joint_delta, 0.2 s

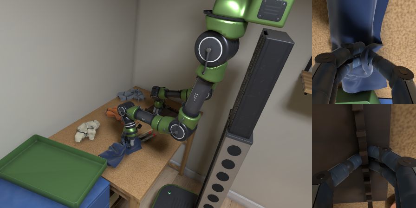R joints 4 -2 76 -40 -84 -72, 407 -314 26, 0 0 -100, 24 97 0, 5, tips 0 -10 145, 12 12 147, -12 12 146. L joints -15 2 82 -6 -112 -11, 435 134 79, 18 -8 -98, -89 42 -20, 0, tips 0 8 147, 12 -7 148, -12 -7 147. Torso joints 816. Base. Camera 36 956 939, 25 -81 -52, -92 -37 13

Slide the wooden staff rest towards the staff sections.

R477494507503491509495t500514493i500487494m500488495 L501484544503497498500t500481490i500515493m500515493 B500500500
